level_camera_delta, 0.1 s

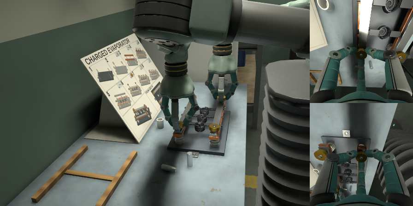R 199 364 863, 0 100 0, 72 0 -70, 22, tips 0 -19 145, 17 9 145, -17 10 145. L 40 365 693, 0 100 0, 96 0 29, 22, tips 0 19 145, 16 -10 146, -16 -10 145. Base. Camera 1289, -3 39 92, 100 8 0

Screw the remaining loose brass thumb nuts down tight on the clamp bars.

R500499500500565500485t500516492i479490487m520488488 L501499500500566499485t500485493i480513488m520511489 B500500500
